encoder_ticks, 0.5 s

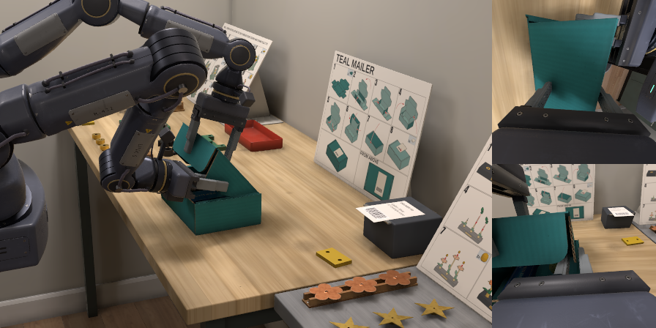R joints 10 67 20 125 8 -88 -38, 526 -104 102, 96 0 -28, 0 -100 0, 16. L joints -25 69 -12 49 -1 88 -68, 544 1 140, -33 1 -94, -94 0 33, 86. Torso joints 569. Base. Camera -16 -1427 640, 39 86 -33, 91 -41 0
2160,2812,2277,3473,2143,1048,1612,16,1762,2835,1912,2600,2039,3048,1271,86,569,0,0,2048

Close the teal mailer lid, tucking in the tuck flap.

2150,2684,2365,3597,2353,1150,1575,22,1761,2837,1911,2600,2039,3043,1272,86,568,0,0,2048
